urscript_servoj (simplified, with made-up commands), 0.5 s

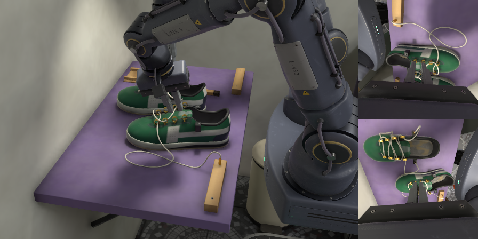R joints -33 31 -10 86 -7 76 -67, 446 -49 194, -10 7 -99, -99 -8 9, 2. L joints -6 26 9 101 -1 64 -63, 406 81 140, -19 -34 -92, 96 13 -24, 13. Torso joints 473. Base. Camera 210 913 645, 18 -82 -54, -98 -22 0
right: servoj([-0.5830, 0.5395, -0.1784, 1.4938, -0.1236, 1.3194, -1.1663])
right: rq_move(250)
left: servoj([-0.1075, 0.4475, 0.1576, 1.7656, -0.0156, 1.1101, -1.0969])
left: rq_move(225)
set_torso([0.473])
set_base([0.000, 0.000, 0.0000])

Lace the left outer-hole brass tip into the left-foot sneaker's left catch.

right: servoj([-0.5335, 0.6905, -0.0739, 1.5528, 0.1615, 1.1469, -1.1813])
right: rq_move(254)
left: servoj([0.0114, 0.4096, 0.1525, 1.7834, 0.0608, 1.1350, -1.2242])
